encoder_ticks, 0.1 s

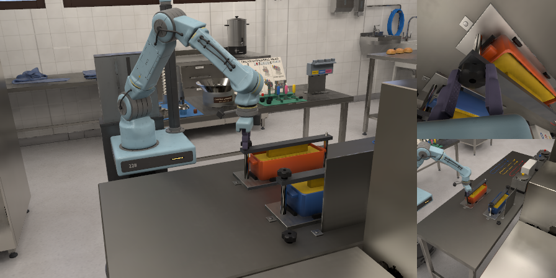R joints -24 36 13 93 -26 61 -31, 515 294 136, 0 0 -100, -83 56 0, 34. Torso joints 531. Base. Camera 1532 -162 533, -90 29 -33, 32 95 -4
1777,2457,2200,3111,1751,2739,1691,34,531,0,0,2048

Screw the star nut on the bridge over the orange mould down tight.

1720,2464,2118,3087,1810,2746,1964,0,531,0,0,2048
